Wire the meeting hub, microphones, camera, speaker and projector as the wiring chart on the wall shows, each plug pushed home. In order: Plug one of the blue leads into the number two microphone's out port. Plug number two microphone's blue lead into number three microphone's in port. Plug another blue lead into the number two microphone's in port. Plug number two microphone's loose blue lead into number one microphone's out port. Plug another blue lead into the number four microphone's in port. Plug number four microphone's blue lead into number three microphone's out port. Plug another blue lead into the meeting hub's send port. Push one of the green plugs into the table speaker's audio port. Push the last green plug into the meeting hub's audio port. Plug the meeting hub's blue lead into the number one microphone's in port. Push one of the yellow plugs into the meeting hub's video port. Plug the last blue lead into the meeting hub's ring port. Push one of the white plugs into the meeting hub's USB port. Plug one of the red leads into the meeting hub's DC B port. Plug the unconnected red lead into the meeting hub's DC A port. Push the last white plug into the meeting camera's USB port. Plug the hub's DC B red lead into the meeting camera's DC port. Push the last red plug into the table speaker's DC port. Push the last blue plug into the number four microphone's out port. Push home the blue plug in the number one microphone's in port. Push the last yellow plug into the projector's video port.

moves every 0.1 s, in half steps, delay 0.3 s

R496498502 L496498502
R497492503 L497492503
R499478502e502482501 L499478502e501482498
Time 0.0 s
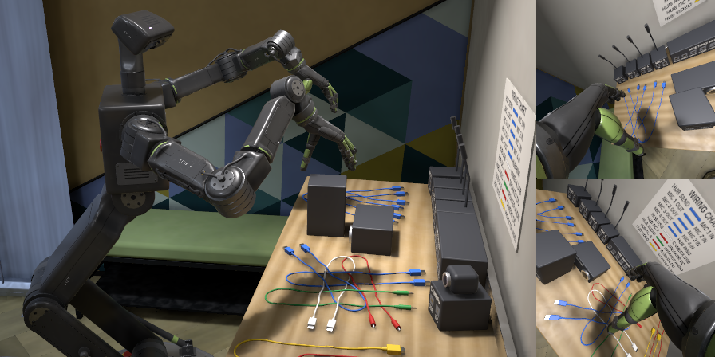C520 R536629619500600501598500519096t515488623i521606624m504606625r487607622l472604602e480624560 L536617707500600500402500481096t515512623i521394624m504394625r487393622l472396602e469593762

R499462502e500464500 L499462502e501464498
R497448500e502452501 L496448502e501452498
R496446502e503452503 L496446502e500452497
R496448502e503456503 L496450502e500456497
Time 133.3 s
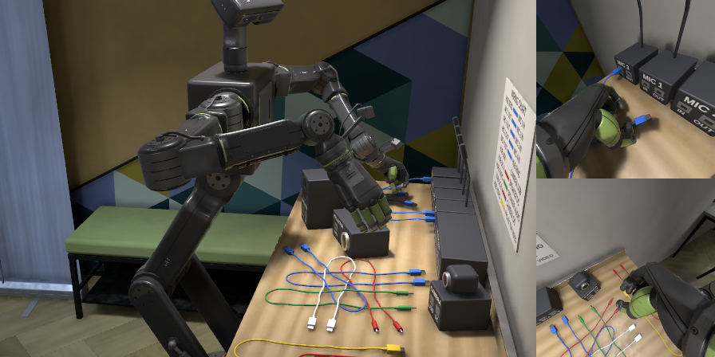C520 R556628539538584539542522412019t515530625i521564625m504564625r488565622l473567609e453595523 L610691726535591476441502419016t517475606i517431608m507457574r490460566l479461559e544604769

hold
L509510492500498500500t500499500i500502500
L519522484500496500500t500495498i501505498m500500498r500500498l500500499
L524532478500494500500t500498499i500502499m499500500r500500499l501500500
L524536481500494500500t500501500i500499500r500500501
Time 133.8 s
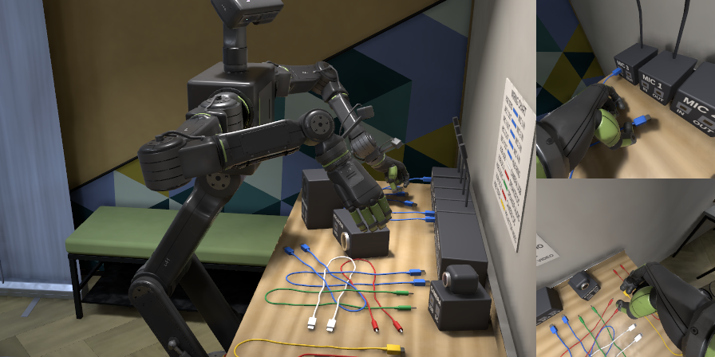C520 R556628539538584539542522412019t515530625i521564625m504564625r488565622l473567609e453595523 L610690726535591476441502419016t517475606i517431608m507457574r490460566l479461559e544604769

L516534488t500502501m500500501r500500501l500500501e528518468
L504526495e517508480
L497520500e509512487
L499518502
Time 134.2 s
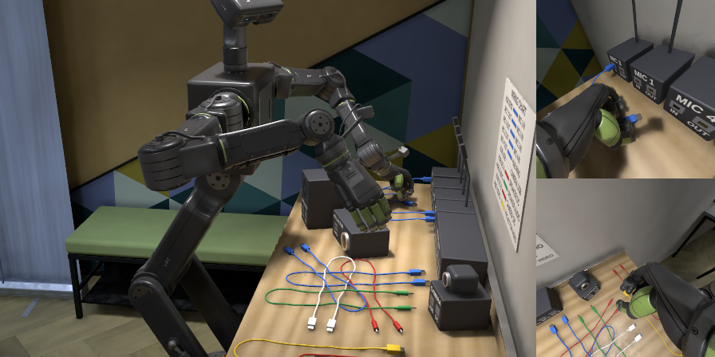C520 R556628539538584539542522412019t515530625i521564625m504564625r488565622l473567609e453595523 L615697722536591478444502417012t517473605i517434607m506457574r490460565l479461559e551608762

L499510502
hold
L497504500
Lm500500501
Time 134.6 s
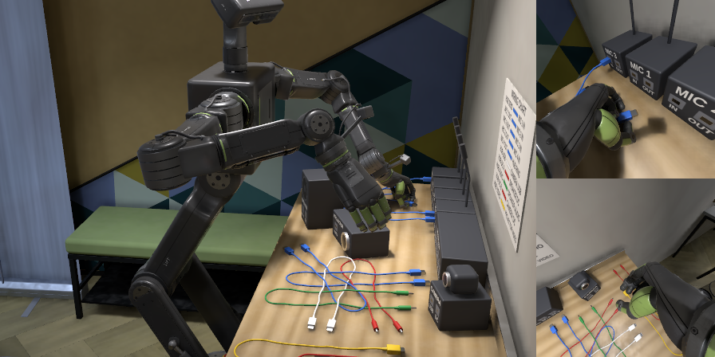C520 R556628539538584539542522412019t515530625i521564625m504564625r488565622l473567609e453595523 L616702722536591478445502417014t517474606i517432607m506457573r490460566l478461560e553610759

L499502502t500501501
hold
Lt500502502
hold
Lt500497502i500504501
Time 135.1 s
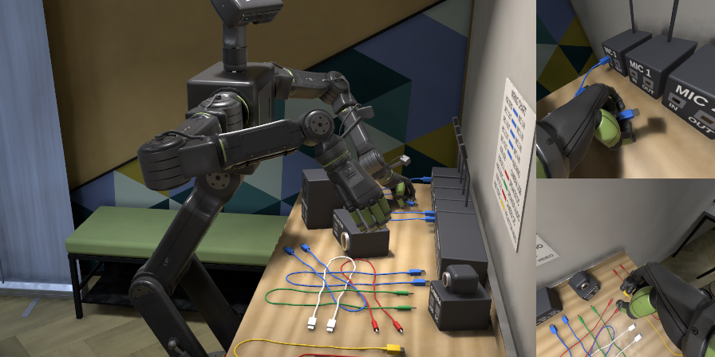C520 R556628539538584539542522412019t515530625i521564625m504564625r488565622l473567609e453595523 L616702722536591477444501417014t517473605i517432607m506457574r490460566l478461560e553611759

L500502500t500496501
L502502501i500505500
L503504503t500497500i501505500
L502504501i501505500
Lt500498501i501505500
Lt499503501i500505500
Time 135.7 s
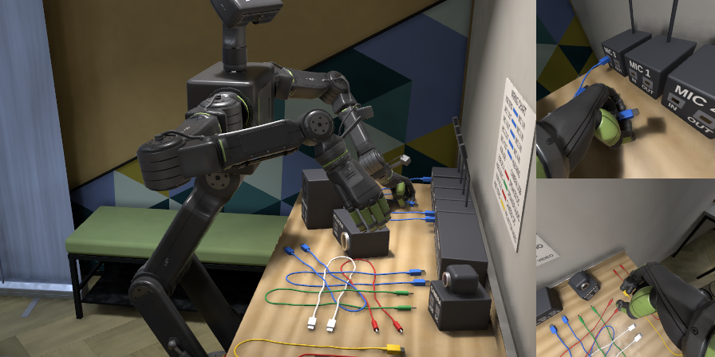C520 R556628539538584539542522412019t515530625i521564625m504564625r488565622l473567609e453595523 L616702721536590477444501417009t518471606i518436608m506457575r490460566l478461560e553611759

Lt500499499i500503498m500500499
Lt500492496i501508495m500500497r500500498l501500498
Lt502484493i503512491r500500497
Lt501484493i503514491m500500497r500500497l501500497
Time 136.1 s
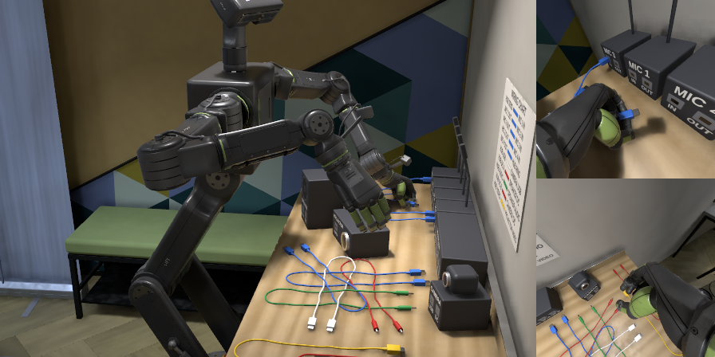C520 R556628539538584539542522412019t515530625i521564625m504564625r488565622l473567609e453595523 L616702721536590478445502417006t518470606i518441608m506457575r490460566l478461560e553611759

Lt501484492i503516491m500500497r500500497
Lm500500497r500500497l501500497
L500502503i503517490m500500497r500500497
hold
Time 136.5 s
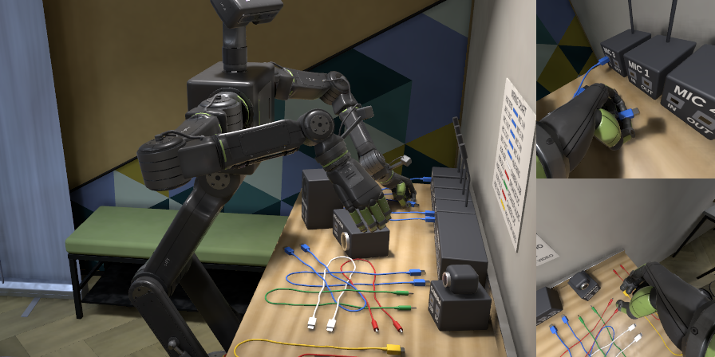C520 R556628539538584539542522412019t515530625i521564625m504564625r488565622l473567609e453595523 L616703721536590478444502417004t519467606i519441608m506457571r490460563l479461557e554611759

L500500503m500500497r500499497l500500498
L497486503500498500500
L497468503500492500500m500500497r500499497l500500498
L495460503500478500500t500488493i503513492m500500497l500499498
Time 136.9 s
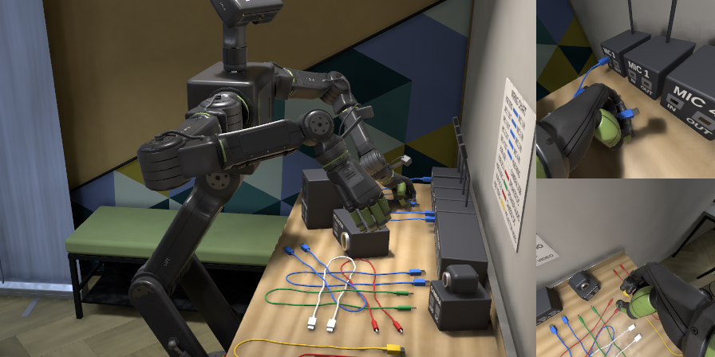C520 R556628539538584539542522412019t515530625i521564625m504564625r488565622l473567609e453595523 L617702721536590478444502417004t519467606i518441608m507457568r490460560l479461555e554611759

L489462504502464501500t500493496i502509495
L482466503504462501500m500499498r499499499
L475468505504466501500l500499499
L486478507500472500500t500491496i501511494m500499499r499498499
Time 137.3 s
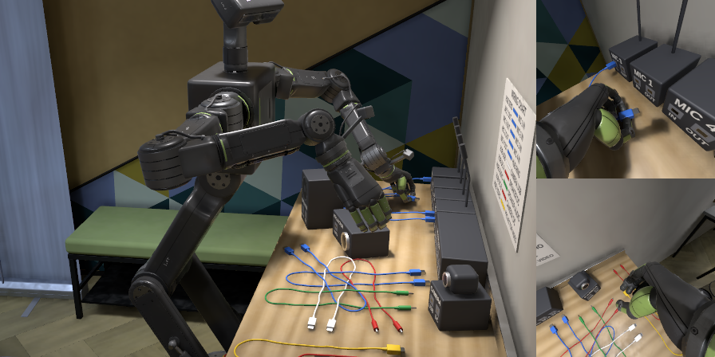C520 R556628539538584539542522412019t515530625i521564625m504564625r488565622l473567609e453595523 L616697722538591482454502411003t518467606i520441609m507457564r490459557l479460552e553609759

L502490510497478500500t500492496m500499500l500499499
L510510506497486500500t500494497i501509495
L510522504
L504516501
